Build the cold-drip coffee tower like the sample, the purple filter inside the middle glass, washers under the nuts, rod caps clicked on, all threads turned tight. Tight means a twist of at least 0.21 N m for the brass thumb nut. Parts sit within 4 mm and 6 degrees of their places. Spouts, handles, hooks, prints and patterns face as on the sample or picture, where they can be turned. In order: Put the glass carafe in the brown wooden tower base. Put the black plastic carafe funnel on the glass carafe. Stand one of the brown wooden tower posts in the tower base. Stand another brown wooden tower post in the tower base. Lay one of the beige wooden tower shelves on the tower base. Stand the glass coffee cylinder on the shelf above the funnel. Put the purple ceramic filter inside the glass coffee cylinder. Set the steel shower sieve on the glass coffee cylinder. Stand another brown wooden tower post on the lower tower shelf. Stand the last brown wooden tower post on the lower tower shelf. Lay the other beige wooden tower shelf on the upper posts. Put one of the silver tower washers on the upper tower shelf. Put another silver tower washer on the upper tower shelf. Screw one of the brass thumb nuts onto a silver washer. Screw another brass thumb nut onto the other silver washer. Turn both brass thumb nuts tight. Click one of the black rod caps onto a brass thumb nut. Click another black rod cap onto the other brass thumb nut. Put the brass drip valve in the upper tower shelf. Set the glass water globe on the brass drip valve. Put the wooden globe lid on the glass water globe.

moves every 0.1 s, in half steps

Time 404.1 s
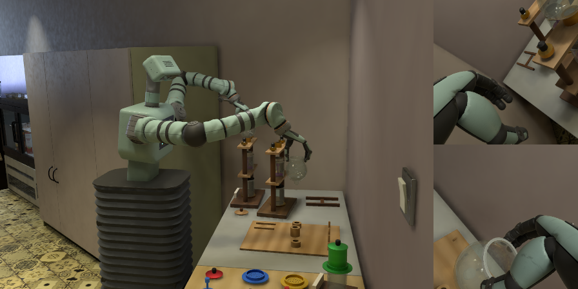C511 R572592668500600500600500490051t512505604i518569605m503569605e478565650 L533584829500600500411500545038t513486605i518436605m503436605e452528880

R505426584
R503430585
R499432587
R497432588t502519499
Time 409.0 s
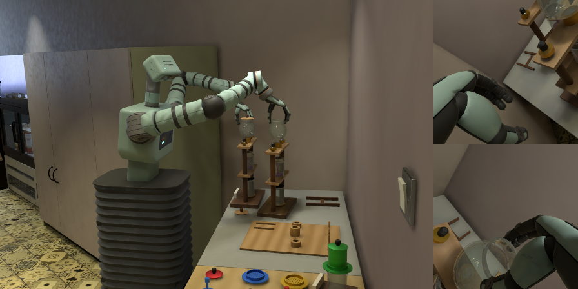C511 R565569741500600500600500492051t512506605i518569605m504569605e494546688 L533584829500600500411500545038t513486605i518436605m503436605e452528880

hold
R498508498
R498518498e502502500
R497522496t502518499m500492499e501506496
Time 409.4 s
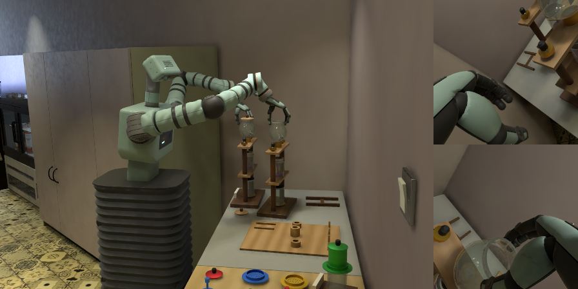C511 R565571741500600500600500492051t512506605i518569605m504569605e494546687 L533584829500600500411500545038t513486605i518436605m503436605e452528880

R495524497
R498526498
R498526498
R498526498
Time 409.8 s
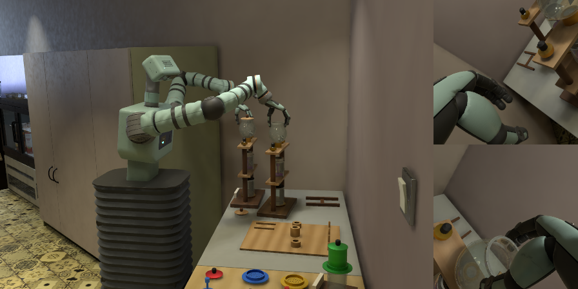C511 R565573741501600500600499492051t513506605i518570605m503569605e494548686 L533583829500600500411500545038t513486605i518436605m503436605e452529880

hold
R499520496
R499512496
R500506498498500502500
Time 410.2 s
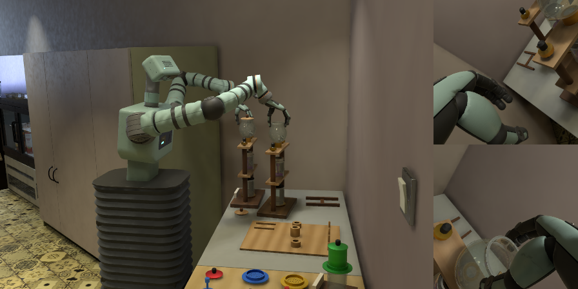C511 R565573741501600500600499492051t513506605i518570605m503569605e494548686 L533584829500600500411500545038t513486605i518436605m503436605e452529880

R498502498
hold
hold
R495502497t500514499i500492499m500494499
R495500497t500505500i500497500m500498500
